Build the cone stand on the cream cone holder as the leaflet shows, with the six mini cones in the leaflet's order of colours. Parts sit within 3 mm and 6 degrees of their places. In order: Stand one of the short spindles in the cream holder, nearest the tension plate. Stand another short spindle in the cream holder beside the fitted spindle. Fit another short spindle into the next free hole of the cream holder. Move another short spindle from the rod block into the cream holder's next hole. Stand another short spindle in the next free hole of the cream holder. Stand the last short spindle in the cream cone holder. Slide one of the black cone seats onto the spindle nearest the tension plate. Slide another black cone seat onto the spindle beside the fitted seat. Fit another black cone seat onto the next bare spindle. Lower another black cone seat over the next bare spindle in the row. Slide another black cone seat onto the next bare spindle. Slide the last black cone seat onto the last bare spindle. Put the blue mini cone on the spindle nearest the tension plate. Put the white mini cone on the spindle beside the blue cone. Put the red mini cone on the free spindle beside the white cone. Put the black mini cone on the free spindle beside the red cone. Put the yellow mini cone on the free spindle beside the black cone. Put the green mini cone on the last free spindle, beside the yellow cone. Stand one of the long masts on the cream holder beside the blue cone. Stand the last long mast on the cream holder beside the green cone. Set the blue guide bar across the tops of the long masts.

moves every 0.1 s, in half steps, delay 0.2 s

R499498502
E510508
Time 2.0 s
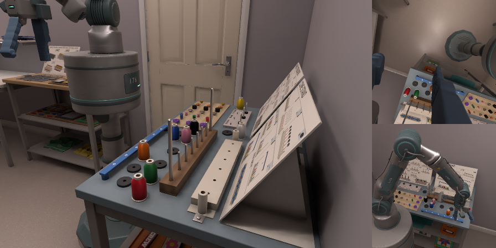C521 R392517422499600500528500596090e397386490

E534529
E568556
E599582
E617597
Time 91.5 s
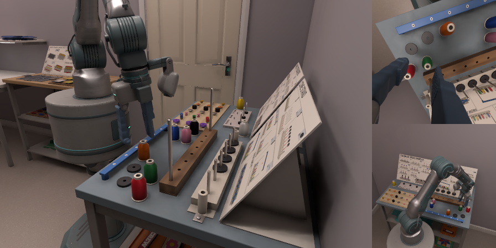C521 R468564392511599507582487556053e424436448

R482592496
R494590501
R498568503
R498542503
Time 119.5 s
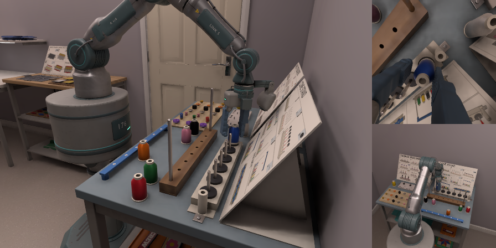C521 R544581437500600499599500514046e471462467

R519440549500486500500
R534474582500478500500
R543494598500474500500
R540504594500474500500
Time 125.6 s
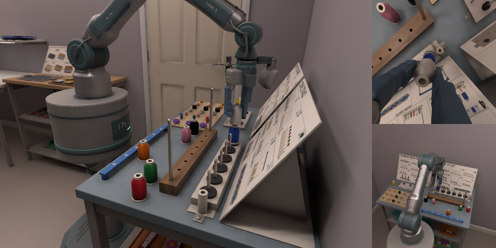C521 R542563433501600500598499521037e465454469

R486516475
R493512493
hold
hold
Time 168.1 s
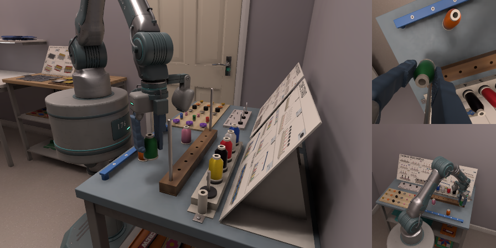C521 R477568391500600499584501554037e434442446

R601482531500522500500
R603494520500524500500
R595498489501526498500
R584498454501526498500
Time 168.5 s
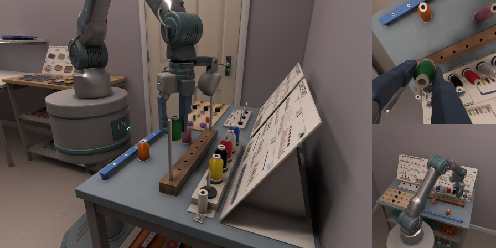C521 R496560396499600499590502543037e439441452

R560498420501526498500
R538500403499524497500
R521506400499520498500
R514512411498516498500
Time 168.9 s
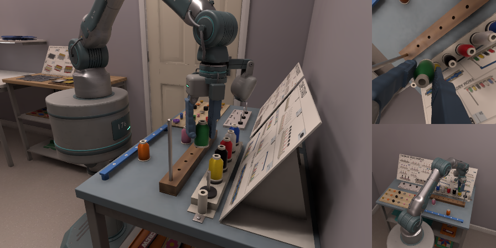C521 R512560384498600500597502524037e450453446

R507524442498510500500
R502530476498504500500
R499518496
hold
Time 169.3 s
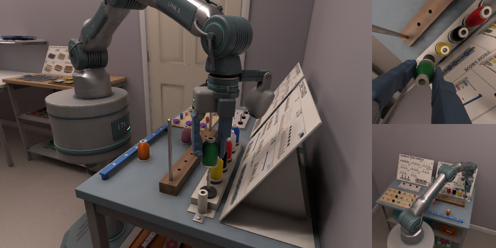C521 R515565368499600501599501514037e454469434

hold
hold
R497502504498500500500
R499506504
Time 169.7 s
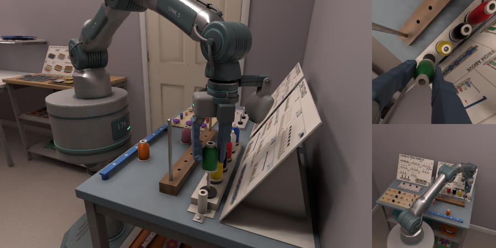C521 R515566368499600500599501514037e454470434

R499508506
R499512504
R498518502
R498526502
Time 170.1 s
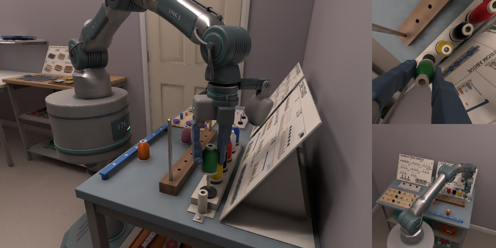C521 R515568368499600499599501514037e454470434

R497540504
R497548504
R500540502
R498528502
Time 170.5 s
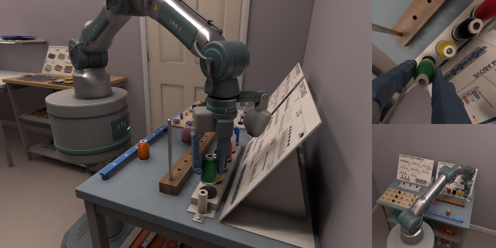C521 R515576368499600499599501514037e455473433

R498516502
R497508504
R499502504
hold
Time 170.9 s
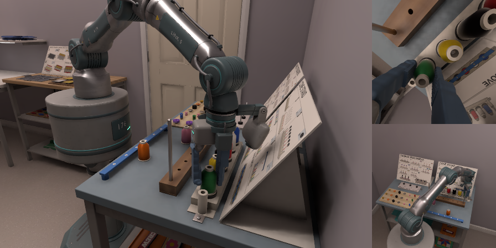C521 R515582368499600499599501514037e457477431

hold
hold
R498500502500500500510
R498500502500500500508
hold
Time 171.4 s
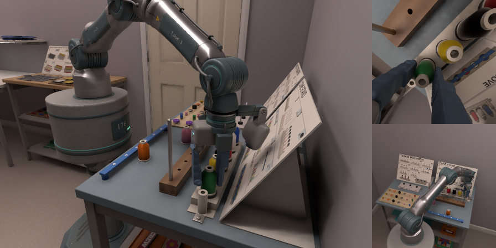C521 R515583368499600499599501514037e457477431

hold
R499488504
R501474504
R501450504
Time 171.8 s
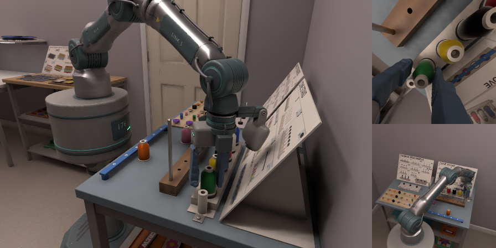C521 R515583368499600500599501514045e457477431

R500424502
R500404502
R499396504
R500394512
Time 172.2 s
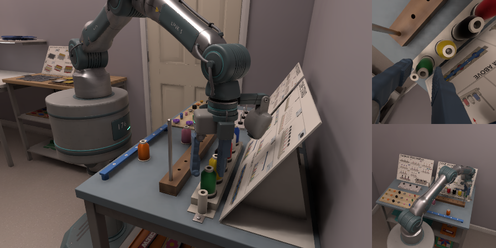C521 R515574368499600499599501514045e456473433

R499396522
R500406542500500500476
R503422567
R504444587
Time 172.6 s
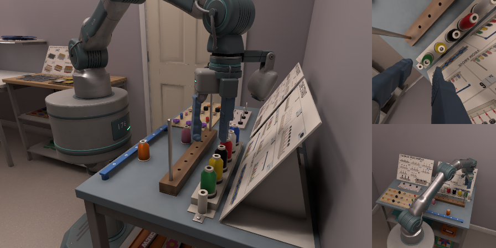C521 R516551370499600499599501514045e452463438

R505466598
R506484604
R505494606
R505496608
